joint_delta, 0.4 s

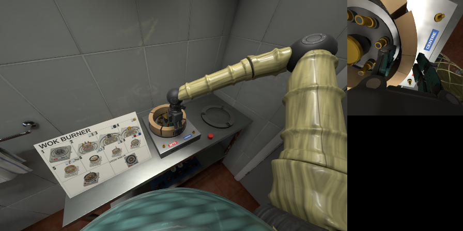R joints 118 36 53 121 -77 -64 144, 601 -99 117, -4 -1 -100, -94 -34 4, 53. Torso joints 676. Base. Camera 132 -14 679, 72 -11 -69, -16 -99 0

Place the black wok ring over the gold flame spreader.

R524516521498533467479500 B500500500
